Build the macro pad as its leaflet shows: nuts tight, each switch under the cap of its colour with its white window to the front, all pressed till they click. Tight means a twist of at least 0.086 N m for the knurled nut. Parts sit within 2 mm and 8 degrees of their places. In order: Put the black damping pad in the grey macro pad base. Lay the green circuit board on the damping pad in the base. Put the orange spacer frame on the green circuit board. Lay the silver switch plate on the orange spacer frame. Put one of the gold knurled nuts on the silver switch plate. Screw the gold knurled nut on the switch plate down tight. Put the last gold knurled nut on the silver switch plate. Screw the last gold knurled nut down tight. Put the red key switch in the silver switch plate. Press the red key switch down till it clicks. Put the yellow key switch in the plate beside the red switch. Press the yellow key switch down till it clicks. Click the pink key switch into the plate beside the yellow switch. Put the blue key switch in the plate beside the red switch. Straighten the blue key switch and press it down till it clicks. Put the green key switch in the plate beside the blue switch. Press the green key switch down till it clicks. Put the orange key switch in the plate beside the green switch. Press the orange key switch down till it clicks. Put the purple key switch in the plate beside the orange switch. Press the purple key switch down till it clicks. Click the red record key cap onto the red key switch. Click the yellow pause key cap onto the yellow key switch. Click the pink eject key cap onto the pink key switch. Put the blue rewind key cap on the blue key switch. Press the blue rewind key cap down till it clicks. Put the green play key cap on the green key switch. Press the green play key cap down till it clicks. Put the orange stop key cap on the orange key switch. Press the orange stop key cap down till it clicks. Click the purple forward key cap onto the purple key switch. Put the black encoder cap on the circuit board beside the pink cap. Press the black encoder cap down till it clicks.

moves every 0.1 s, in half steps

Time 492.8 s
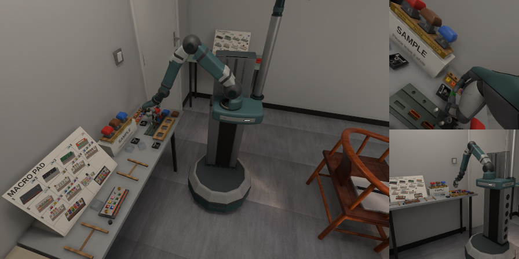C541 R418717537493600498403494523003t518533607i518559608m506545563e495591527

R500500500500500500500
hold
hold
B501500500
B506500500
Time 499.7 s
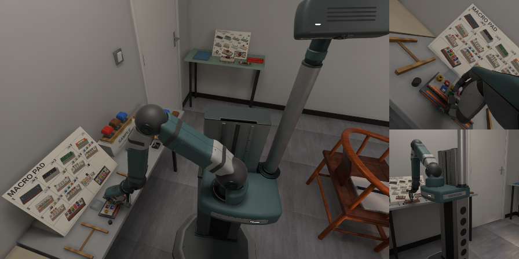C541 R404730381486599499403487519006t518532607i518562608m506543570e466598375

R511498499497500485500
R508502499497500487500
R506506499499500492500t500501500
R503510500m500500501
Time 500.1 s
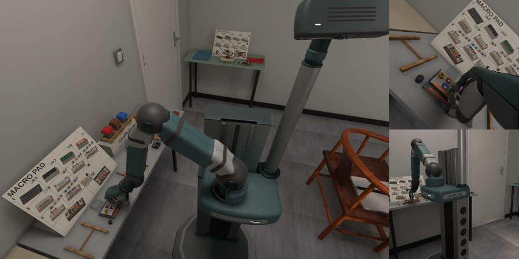C541 R405730381494600498402494519006t518532607i518562608m506543573e467597375

R501510498
R503510500
R503508500i500499501
hold
hold
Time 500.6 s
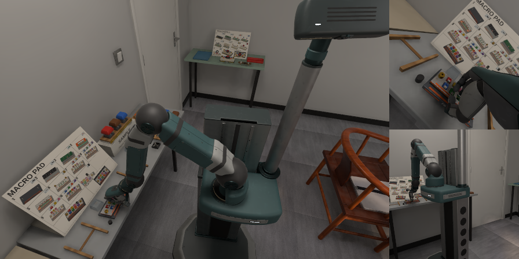C541 R405731381494600498402494519005t518533607i518562607m506543574e467597375

R503490500t500499500i500501502
R503472500
R500452500
R500442500
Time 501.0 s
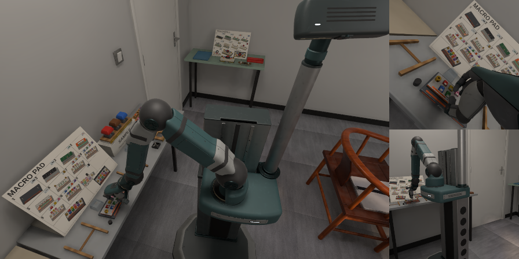C541 R406726381494600498402495519006t518532607i518563609m506543574e470593375

R501448498i500500499
R500462500
R500480500
hold
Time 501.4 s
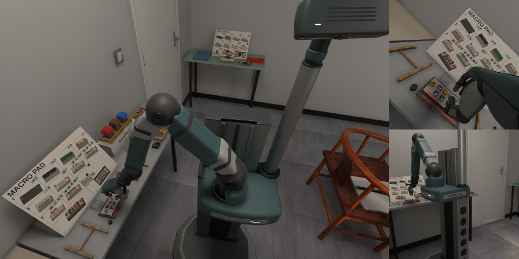C541 R406717381494600498402495519006t518532607i518563608m506543574e476587374

hold
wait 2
B499500500
B494500500
B487500500
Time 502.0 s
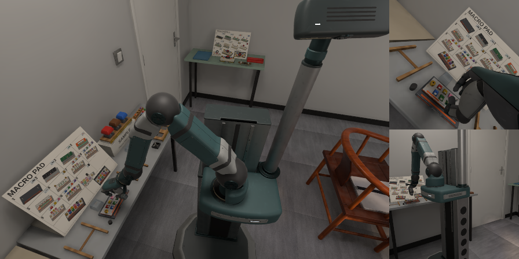C541 R406717382494600498402495519006t518532607i518563608m506543574e476587375

B479500500
B472500500
B465500500
B459500500
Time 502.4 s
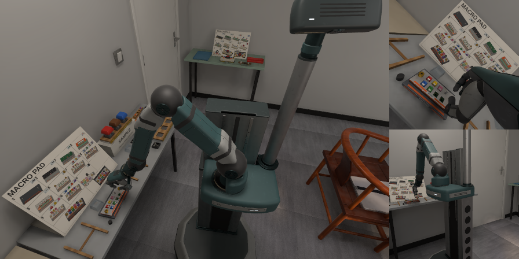C541 R408717394494600498402495519006t518532607i518563608m506543574e478587386

B452500500
B446500500
B442500500
B438500500
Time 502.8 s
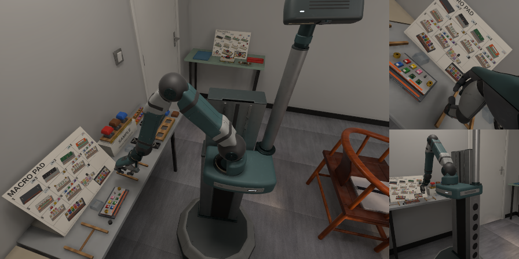C541 R411717416494600498402495519006t518532607i518563608m506543574e481587407

B433500500
B429500500
B427500500
B426500500
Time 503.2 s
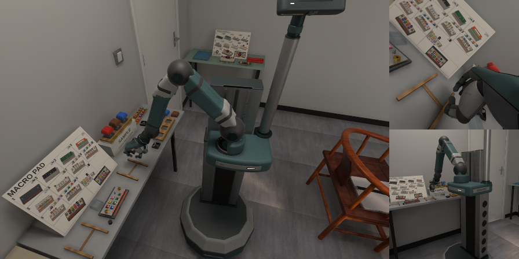C541 R416717446494600498402495519006t518532607i518563608m506543574e485587435

B424500500
B423500500
B424500500
B425500500
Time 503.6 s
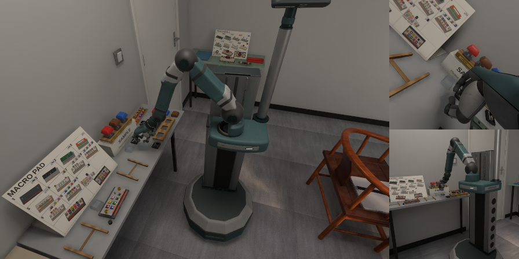C541 R420717473494600498402495519006t518532607i518563608m506543574e490587466

B427500500
B428500500
B431500500
B435500500
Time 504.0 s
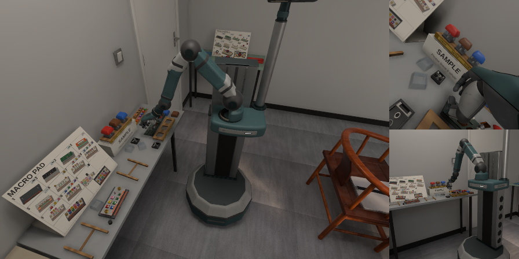C541 R425717506494600498402495519006t518532607i518563608m506543574e495587496

B440500500
B445500500
B450500500
B456500500
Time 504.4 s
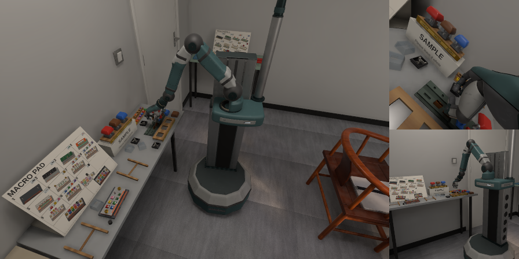C541 R428717528494600498402495519006t518532607i518563608m506543574e498587519

B462500500
B469500500
B476500500
B484500500
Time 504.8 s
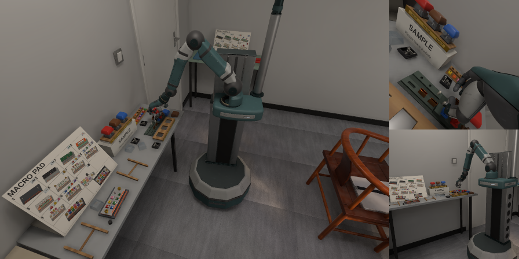C541 R430717540494600498402495519006t518532607i518563608m506543574e500587532

B491500500
hold
hold
hold
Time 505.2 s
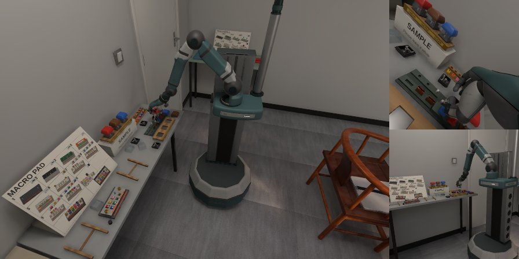C541 R430717541494600498402495519006t518532607i518563608m506543574e500587535

R483502511
R461506525502502501500
R438512540503504500500
R425514549503504500500
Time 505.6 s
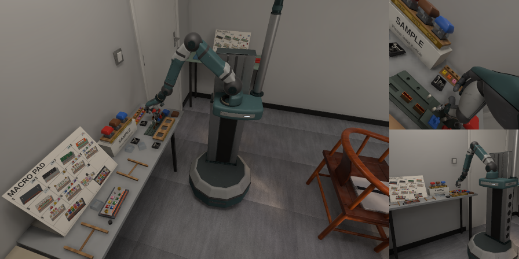C541 R421719547495600499402495520006t518532607i518563608m506543574e497591536

R416516557503504500500
R410516561504502501500
R409516562504502501500
R410516561504502501500
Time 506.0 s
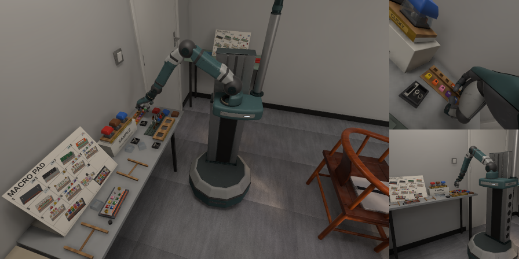C541 R402723559495600502403495522006t518532607i518563608m506543574e489601542

R417520556504502501500
R428526549
R452534533
R476538516
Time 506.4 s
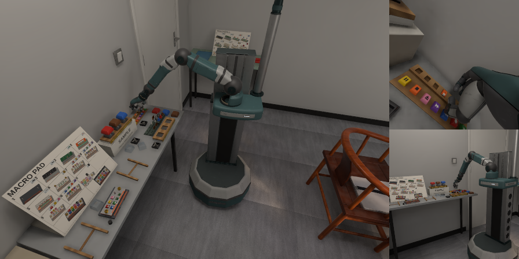C541 R390729567496600504403495523006t518532607i518563608m506543574e482615546

R493526505
R500510503
hold
hold
hold
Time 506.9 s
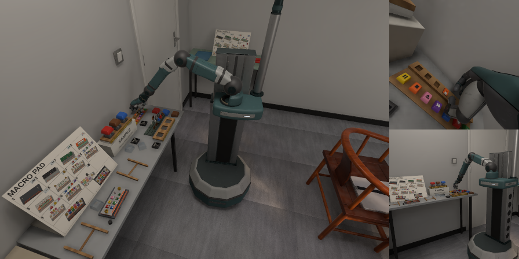C541 R389731568495600504403494523006t518532607i518563608m506543574e481618546

R500500500500500500500
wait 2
R488508490499500502500
R479516482497500500500
R484522484
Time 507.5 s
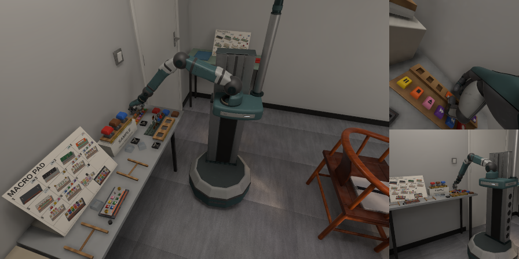C541 R387732566495600503403494523006t518532607i518563608m506543574e480620546

R495522493
hold
hold
R498500499
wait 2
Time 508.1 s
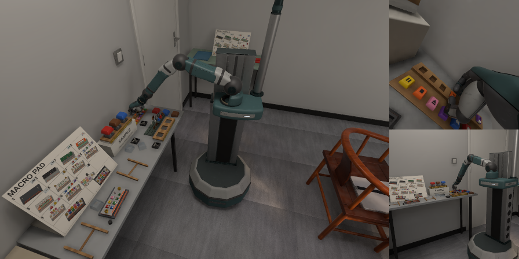C541 R386735565495600502403494523006t518532607i518563608m506543574e479623545

Rt499505500i500495500
hold
Rt500500499i500495500
Ri500499499
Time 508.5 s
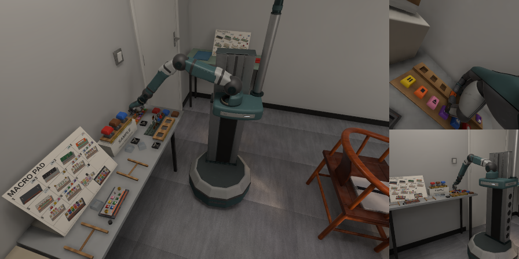C541 R386735565495600502403494523003t517534607i518560608m506543574e479622545

Rt501502498i501497498m500500499
Rt501506497i501494497m500500497
R500498500t501508496i502492496
R500490500m500500497
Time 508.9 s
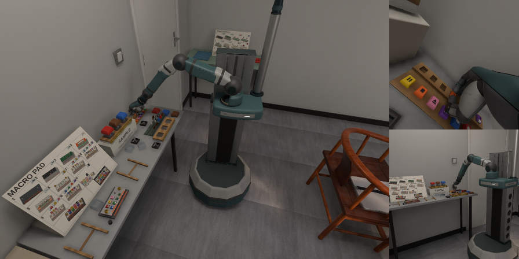C541 R386735565495600502403494523002t518534606i519559608m506543572e479622545

R500480500t500509496m500500497
R500466500i501492496m500500497
R500460500m500500497
R500460500t501509496m500500497
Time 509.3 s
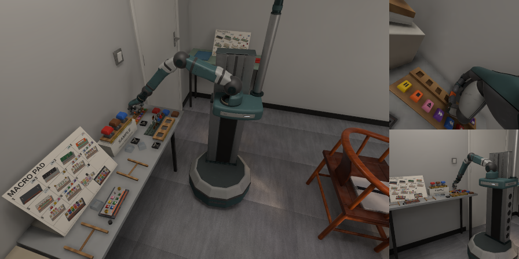C541 R386729565495600503403494523002t517534606i519559608m506543568e480618545

R501466498500500500500
R500478500m500500497
hold
hold
